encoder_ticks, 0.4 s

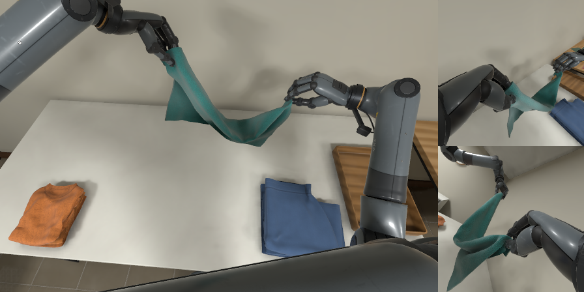R joints 5 19 29 106 94 -84 -60, 535 -292 1233, 40 60 -70, 38 58 72, 0, tips 19 45 121, 25 61 126, 6 55 124, -13 51 121. L joints 58 54 -40 106 88 -64 35, 588 29 1361, -27 -42 -87, -85 53 1, 0, tips 16 -43 121, 24 -56 124, 6 -55 123, -13 -52 121. Torso joints 927. Base. Head -9 56. Camera 120 -11 1670, 55 -9 -83, -16 -99 0
2108,2262,2381,3257,3119,1095,1369,0,19,45,121,25,61,126,6,55,124,-13,51,121,2711,2659,1592,3254,3052,1321,2443,0,16,-43,121,24,-56,124,6,-55,123,-13,-52,121,927,0,0,2048,1946,2686

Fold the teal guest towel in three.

2096,2243,2356,3243,3095,1113,1337,0,22,70,107,23,37,116,6,47,119,-13,50,121,2723,2688,1563,3317,2912,1343,2533,0,21,-69,107,23,-39,116,6,-48,120,-13,-51,121,927,0,0,2048,1946,2685
